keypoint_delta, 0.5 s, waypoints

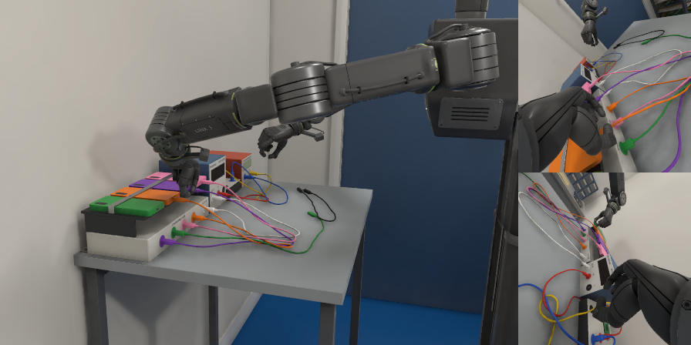R 21 308 1437, -49 87 2, -63 -33 -70, 7, tips 15 26 90, 15 53 92, 6 36 62, -9 34 55, -18 33 50. L -155 321 1079, -5 100 9, -22 7 -97, 7, tips 15 -26 90, 15 -53 92, 5 -36 61, -8 -34 52, -18 -33 48. Base. Camera 1255, 0 24 97, 100 -1 0

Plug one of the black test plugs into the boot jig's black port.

R609588494541478606522492610t500500500i500501500m500500500r500500500l500500500 L544478627519499491493502481t500500500i500500500m500500501r500500503l500499502 B500500500
